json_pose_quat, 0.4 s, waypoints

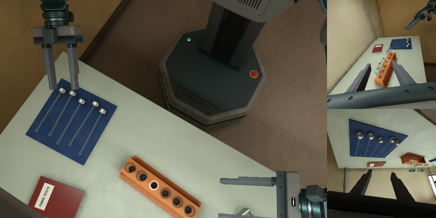R 595 -300 149, 73 48 -50, -39 88 27, 62. L 643 233 225, 40 -80 -44, -91 -41 -9, 69. Camera 714 103 983, -24 -14 -96, -51 86 0
{"right": {"position": [0.595, -0.300, 0.149], "rotation": [0.452, -0.115, 0.857, 0.218], "gripper": 0.062}, "left": {"position": [0.643, 0.233, 0.225], "rotation": [0.255, 0.700, -0.480, 0.464], "gripper": 0.069}}

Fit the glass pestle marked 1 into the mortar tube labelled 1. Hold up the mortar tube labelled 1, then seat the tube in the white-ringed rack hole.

{"right": {"position": [0.584, -0.260, 0.092], "rotation": [0.396, -0.047, 0.915, 0.070], "gripper": 0.041}, "left": {"position": [0.689, 0.163, 0.197], "rotation": [0.271, 0.656, -0.627, 0.320], "gripper": 0.051}}
